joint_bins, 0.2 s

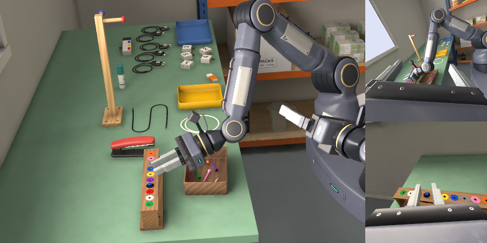R joints -18 53 4 103 33 -52 143, 645 -30 968, 95 3 -31, 2 -100 -1, 24. L joints 12 -3 -21 115 60 96 32, 340 203 1196, 23 -97 -7, -89 -18 -41, 110. Torso joints 511. Camera 790 1141 1789, -16 -85 -50, -97 22 -7

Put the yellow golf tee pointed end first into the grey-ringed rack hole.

115 117 129 131 185 135 99 56 128 128 128 128 128 128 128 255 128
